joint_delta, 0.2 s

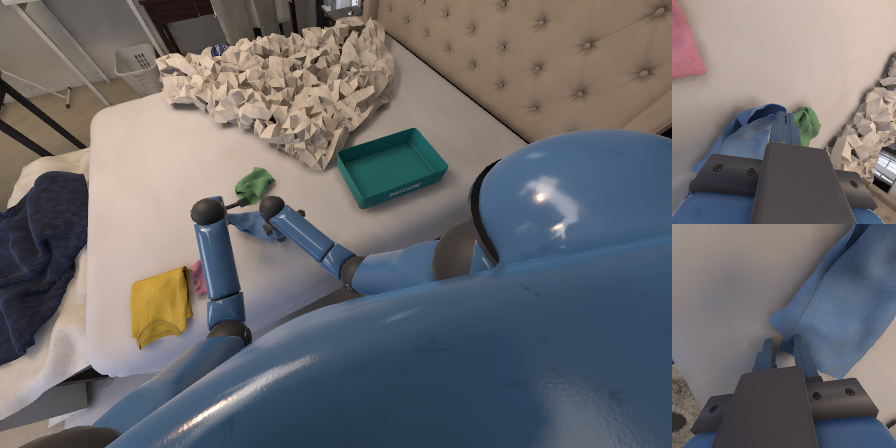R joints -25 16 83 1 -91 -70, 521 -5 22, 12 8 -99, 99 9 13, 28. L joints -12 14 98 -11 -77 91, 638 145 134, 60 7 -80, 79 -20 58, 1. Torso joints 586. Base. Camera 88 -29 809, 42 -22 -88, -45 -89 0

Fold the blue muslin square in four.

R500500497500503500500 L500500500500500500499 B500500500
